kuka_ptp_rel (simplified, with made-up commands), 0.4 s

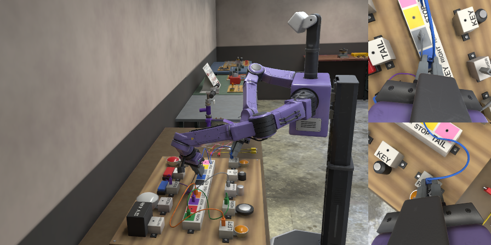R joints 106 -2 61 105 -105 -47 83, 390 172 76, 31 45 -84, 82 -57 0, 12. L joints 85 68 79 70 -23 -104 -81, 491 417 78, -18 -50 -85, -94 34 -1, 12. Torso joints 744. Base. Camera 30 1781 749, 34 -89 -29, -94 -35 -4

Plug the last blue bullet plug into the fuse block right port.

R: PTP_REL {A1 -0.15, A2 -0.26, A3 -0.08, A4 -0.74, A5 0.62, A6 0.30, A7 -0.83}
R: GRIP(0.0)
L: PTP_REL {A1 -2.10, A2 -1.91, A3 -0.68, A4 -2.96, A5 -0.02, A6 1.96, A7 -3.07}
L: GRIP(0.0)
